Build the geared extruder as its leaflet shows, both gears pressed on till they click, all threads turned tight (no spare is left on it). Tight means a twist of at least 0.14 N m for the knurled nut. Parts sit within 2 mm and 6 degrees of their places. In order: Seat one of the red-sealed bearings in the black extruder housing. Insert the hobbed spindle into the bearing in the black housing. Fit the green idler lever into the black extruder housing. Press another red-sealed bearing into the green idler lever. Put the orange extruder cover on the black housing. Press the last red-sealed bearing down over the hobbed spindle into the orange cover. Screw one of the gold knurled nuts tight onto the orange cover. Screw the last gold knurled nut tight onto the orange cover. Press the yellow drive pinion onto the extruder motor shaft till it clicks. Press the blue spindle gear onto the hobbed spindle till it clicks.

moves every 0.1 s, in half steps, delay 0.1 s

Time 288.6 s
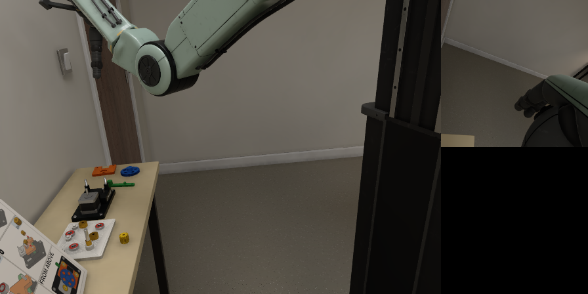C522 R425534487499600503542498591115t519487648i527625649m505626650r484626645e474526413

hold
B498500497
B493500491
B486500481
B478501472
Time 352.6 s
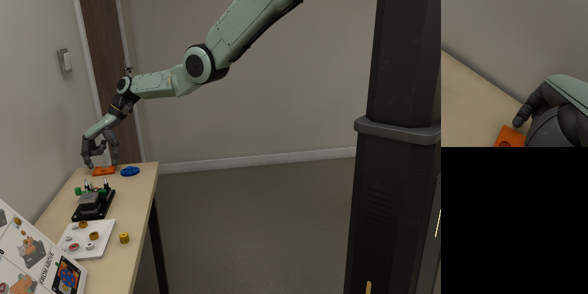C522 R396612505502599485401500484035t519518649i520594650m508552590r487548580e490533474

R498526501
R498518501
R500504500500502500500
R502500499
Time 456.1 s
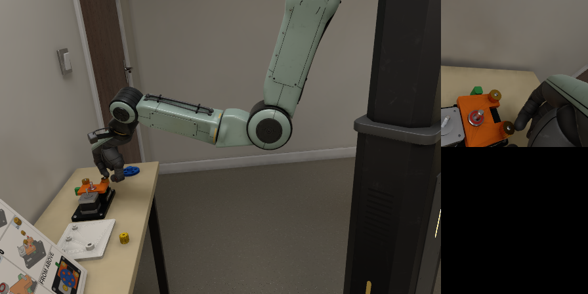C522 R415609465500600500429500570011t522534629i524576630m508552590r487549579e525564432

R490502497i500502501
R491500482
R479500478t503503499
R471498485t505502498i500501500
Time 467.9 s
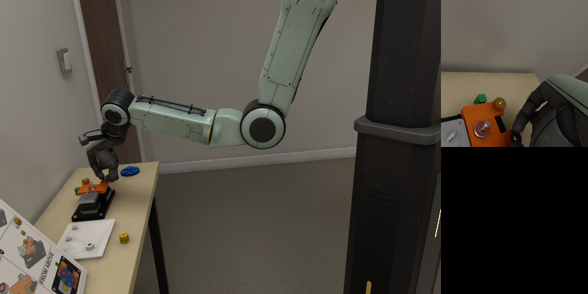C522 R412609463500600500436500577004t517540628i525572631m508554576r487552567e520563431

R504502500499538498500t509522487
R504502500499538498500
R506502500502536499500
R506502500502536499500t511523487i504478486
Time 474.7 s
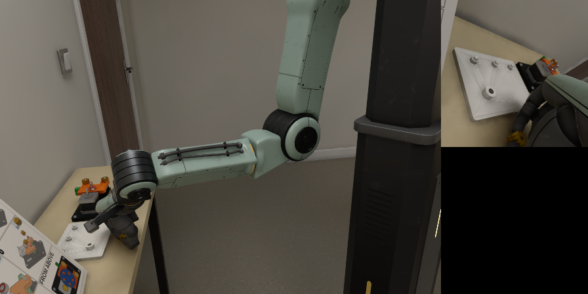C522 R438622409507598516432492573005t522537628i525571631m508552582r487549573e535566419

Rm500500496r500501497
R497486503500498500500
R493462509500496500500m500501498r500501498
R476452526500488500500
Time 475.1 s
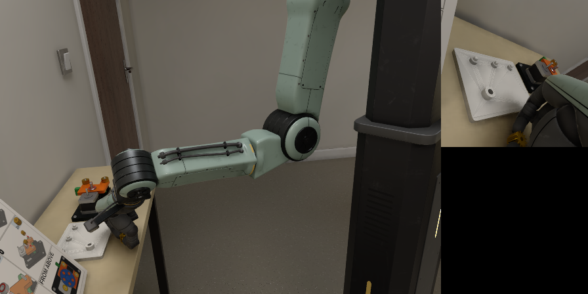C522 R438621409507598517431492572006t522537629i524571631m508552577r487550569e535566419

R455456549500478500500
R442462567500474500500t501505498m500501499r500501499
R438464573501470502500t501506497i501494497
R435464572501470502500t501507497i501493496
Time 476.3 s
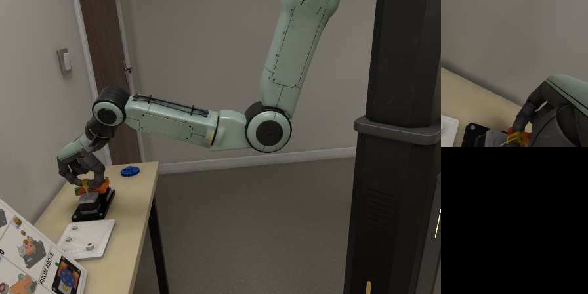C522 R407602443498598518405493531006t523537629i525571631m508554576r487552567e523564428

R500500500t501505498i501495498
Rt500504498i500496498
R497502499502500499500
R495504498506500498500
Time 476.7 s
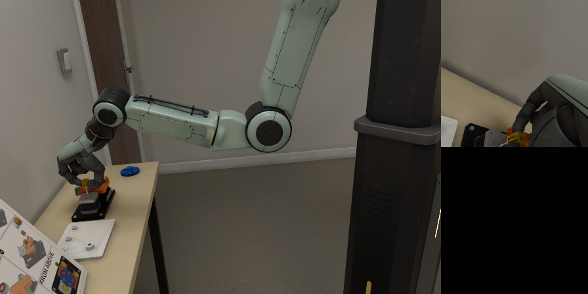C522 R407602443498598518405492531006t523537629i524571631m508554576r487552567e522564428

R495506498506500498500
R497508499
R500508500
R503510501
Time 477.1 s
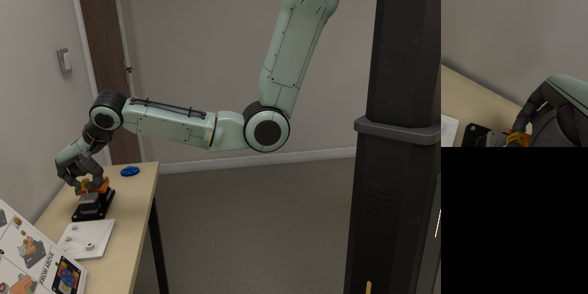C522 R406604443499598521405492531006t522537628i524571631m508554576r487552567e521564427

R503512501t501505498i501494497
R500514500t501506498i501493497
R500512500t501505499i501494498
R500508500t501504499i501496498
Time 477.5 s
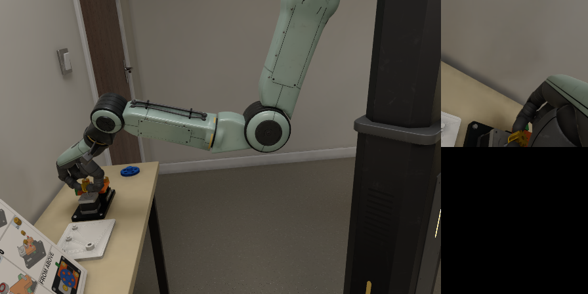C522 R406606443499598521405493531006t522537628i524571631m508554576r487552567e522564427

R500508500
R500510500
R500510500
R500510500
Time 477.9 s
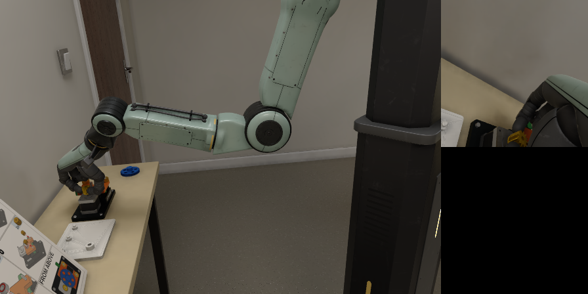C522 R406608443499598521405492530006t523537628i524571631m508554576r487552567e522564427

R500506500
hold
R500502500
hold
Ri501495498
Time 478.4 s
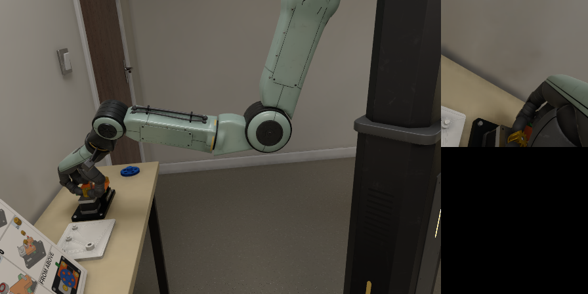C522 R406609443499598521405492530006t523537628i524571630m508554576r487552567e522564427

R500506500t500509497i501491496m500500501r500500501
R500512500t501515493i502486492m500500502r500499502
R500518500t502522489i504480488m500500501r500500501
R500524500t503524487i505478486
R500526500t504525487i505477486m500500499r500500499
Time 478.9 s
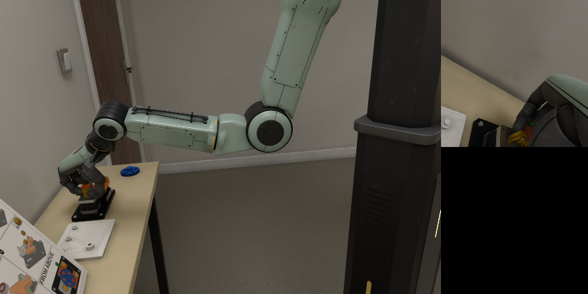C522 R406609443498598521405491531006t522537628i524571630m508554577r487551569e522564427

R500526500500500496500t504525487r500500499
hold
hold
R500508500
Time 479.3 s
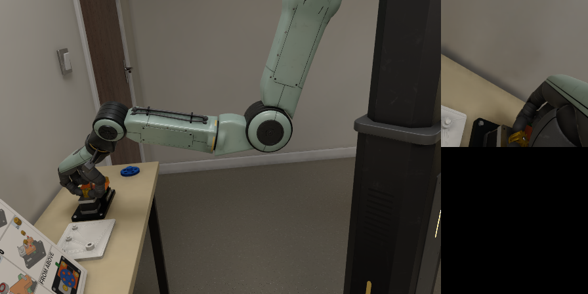C522 R406610443498598521405492531006t521537628i524571630m508554576r487551568e522564427

R500496500
R500494500
hold
hold
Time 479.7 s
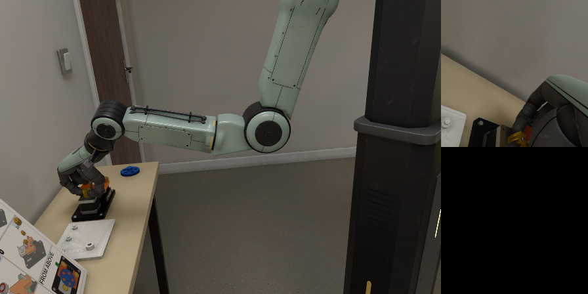C522 R406609443500598521405493530006t522538629i524571631m508554576r487551568e522564427

hold
Rt502524486
Rt501512494i502488493
R500498500t501500500i500500501
Rt500499500i500501500
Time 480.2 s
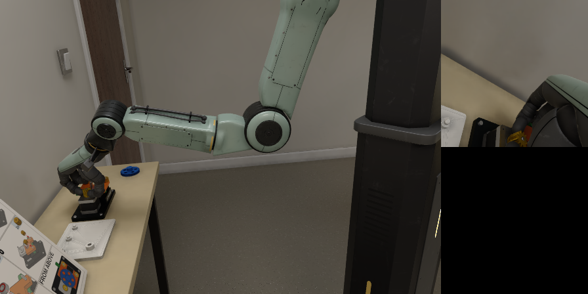C522 R406609443499598521405493530006t523538629i524571631m508554576r487551568e522564427

Rt500499500
Rt500499500i500501500
Rt500498500i500502500
Rt500495500i499506499m500500501r500499501
Rt499493499i499508499m500499506r500498506
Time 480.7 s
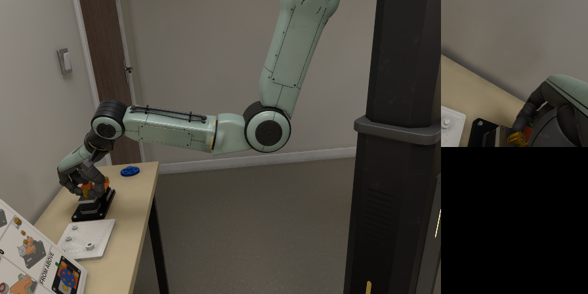C522 R406609443499598521405493530009t523535630i524573632m508554576r487551568e522564427

Rt499497499m500498509r500497508
Rt500501500m500499509r500498508
R500492500t500502500i500501500m500500506r500499506
R500466500m500500504
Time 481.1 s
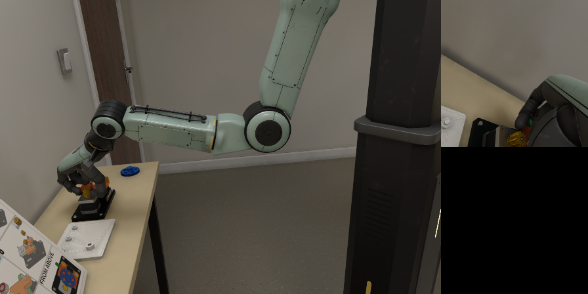C522 R406609443500598521405493531016t522531629i523580631m508552585r487548576e522564427

R503444507499500503500
R510446531498496511500
R517466556498494522500
R522498575496494529500
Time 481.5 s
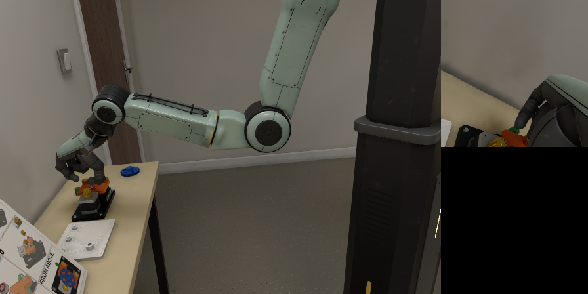C522 R406599446495598520405489529016t522532629i523581631m508552589r487548579e524564428

R525524587494492530500
R527538593494492528500
R526538595493492522500r500500501
R522538597493494509500
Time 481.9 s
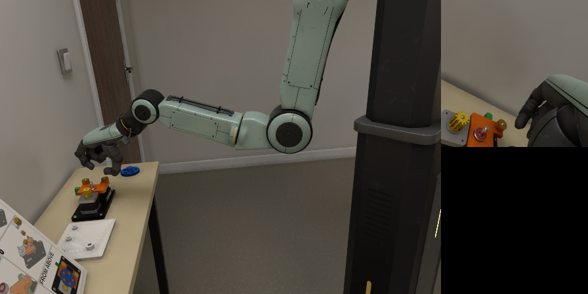C522 R410602464473595515408470525016t522532629i523581631m508552589r487548579e538567431

R518536598492496497500
R517534594491498482500
R515530590490498474500
R511526579491498471500
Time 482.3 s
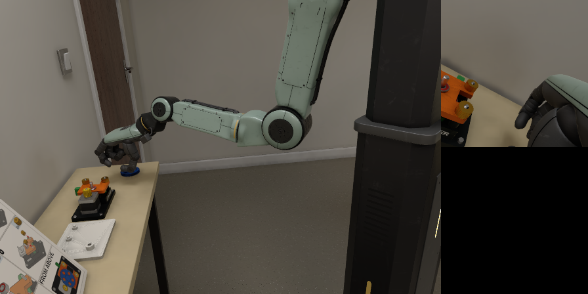C522 R415611487477597506406476523016t522532629i523581631m508552589r487548580e531565440

R509522567492500473500
R507518553494500479500
R505512536496500484500
R504504516
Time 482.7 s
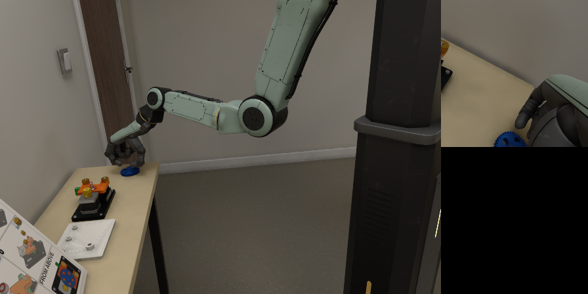C522 R418616500494600500403494523016t522532629i523581631m508552589r487548580e522562448

R501500504
hold
hold
R499516503
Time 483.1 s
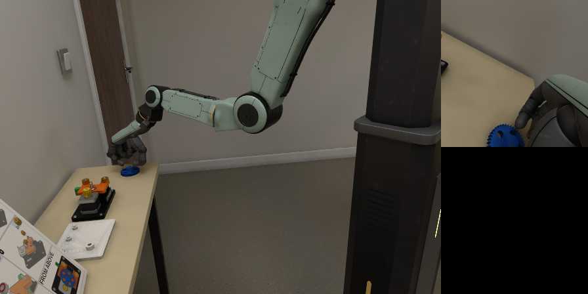C522 R418616502497600500403497523016t522532629i523581631m508552589r487548580e520561450

R500530504
R499522503
R500506500502500499500
hold
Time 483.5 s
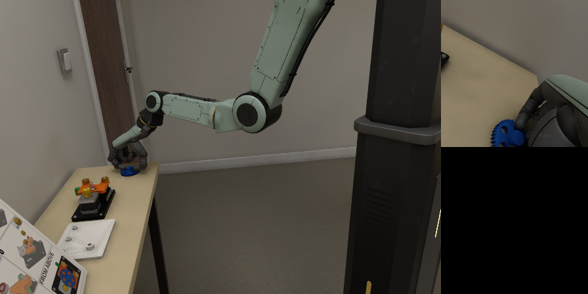C522 R418621503497600500403497523016t522532629i523581631m508552589r487548580e520561450

hold
Rt500502500i500498500
Rt500505500i501495500
Ri501495500
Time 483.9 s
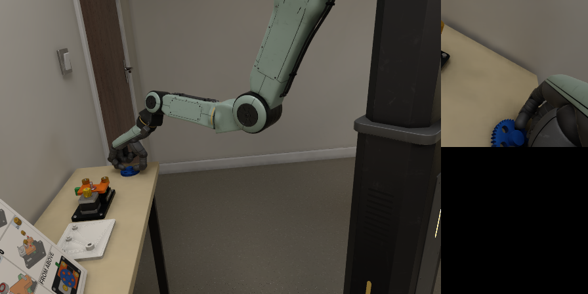C522 R418620503497600501403497523014t523533629i523579631m508552589r487548580e520561450

Ri501495500
Rt500502500i501495500
Ri500495500
Rt500498500i500499500
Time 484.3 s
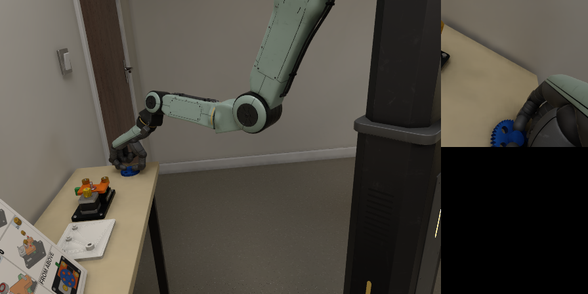C522 R418620503497600501403497523007t523537629i524573631m508552589r487548580e520561450

Rt500501498i500498498r500500499
Rt501505497i501495497m500500497r500500496
Rt501507497i501493497m500500496
Ri501494497m500500496r500500496
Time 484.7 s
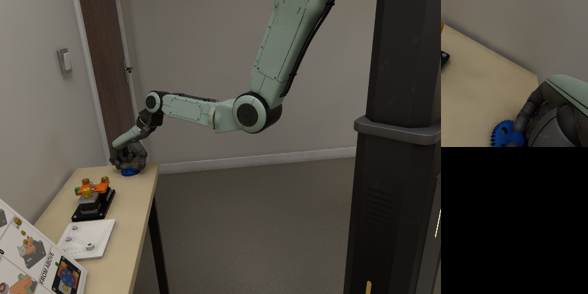C522 R418620503497600501403497523006t523537628i524572630m508552588r487548578e520561450

Rt500507498i501493497m500500496r500500497
Rm500500496r500500497
Ri501492497m500500496r500501497
Rm500500496r500501497
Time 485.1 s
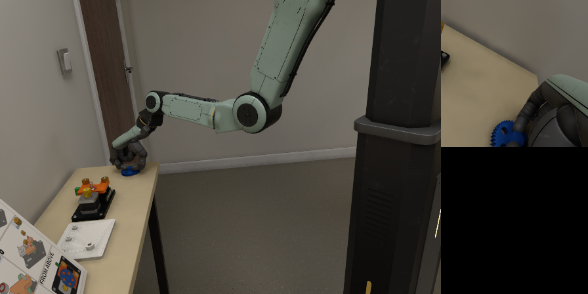C522 R418620503497600501403497523005t522538628i524571630m508552582r487548573e520561450

hold
R500496500t501508497m500501497r500501497
R498476494
R495456481
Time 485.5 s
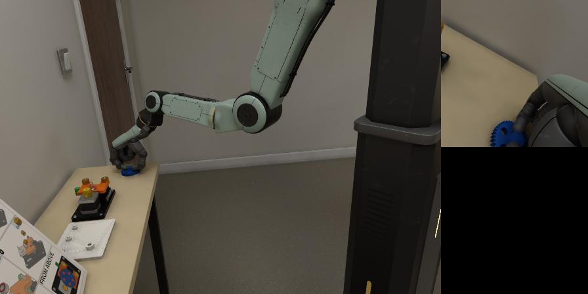C522 R418619502497600501403497523005t522538628i524571631m508553578r487550570e520561450

R488452451m500501498r500501498
R482458425501500502500
R480462414
R478464410
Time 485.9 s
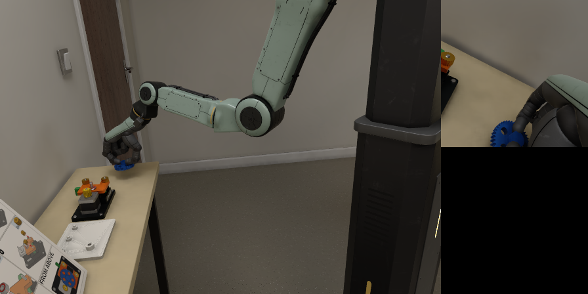C522 R416610493496600501403496523006t522538628i524571631m508554576r487551568e522562446

R476466410
R477466412
R479466412
R477468412
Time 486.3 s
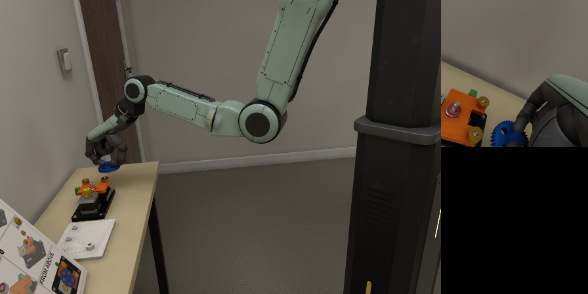C522 R411602472496600502403496523006t522538628i524571631m508554575r487551567e522563439

R480476420497498499500
R482486432
R489510459
R496528484
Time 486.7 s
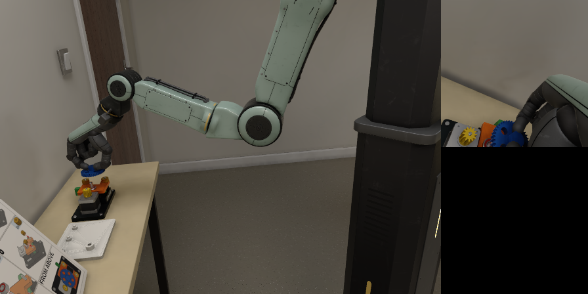C522 R406597453497600501403496522006t522538628i524571631m508554575r487551567e520563434

R501522497
hold
hold
R500500500
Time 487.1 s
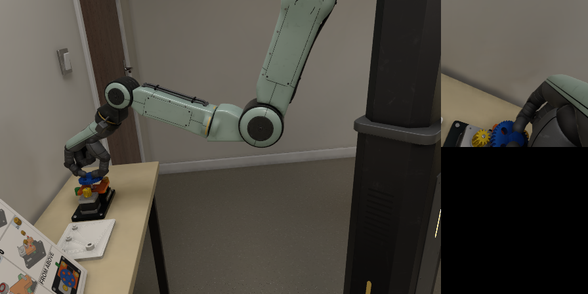C522 R406601452497600500403497522006t522538628i524571631m508554575r487551567e521563434

R498502501502500499500
R496504501512494504500
R496506501520486507500
R500508500517490506500
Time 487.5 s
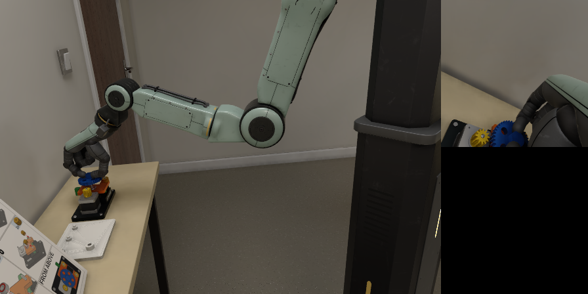C522 R406602453495600506402494519006t522538628i524571631m508554575r487551567e521564433

R500504500511496502500
R499504498504500500500
R499502496
R500500496
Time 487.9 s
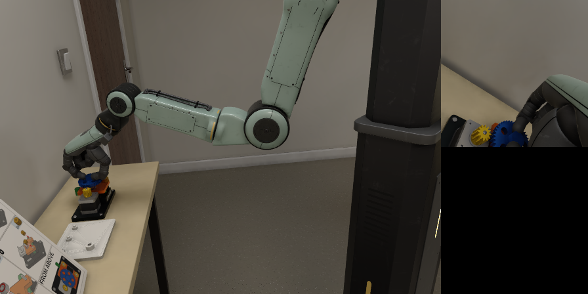C522 R405603453492599513402490515006t522538628i524571631m508554575r487551567e523564432

hold
R502500499496500500500
R501502502489500500500
R499502503487500499500
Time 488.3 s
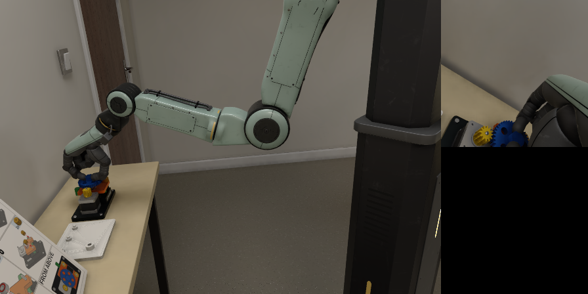C522 R405603452493599509402491516006t522538628i524571631m508554575r487551567e523564433

R499504503487500499500
R501506502
R501506502
Rt501507498i502492496r500501500
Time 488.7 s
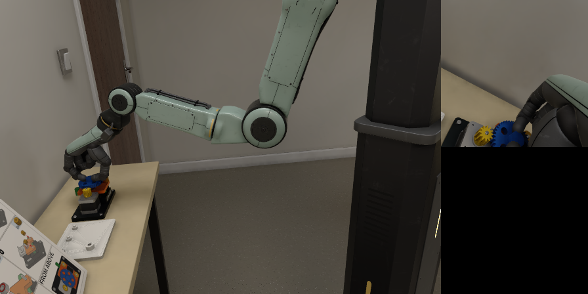C522 R405604452493600504402493516006t522538628i524571631m508554575r487551567e523564434

hold
hold
R500502500
R502506499
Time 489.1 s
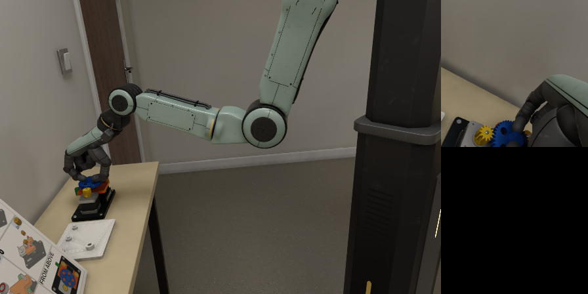C522 R405604453493600504402493516006t522538628i525571631m508554575r487552567e523564434

R502508499
R500510500
R500510500
R500510500
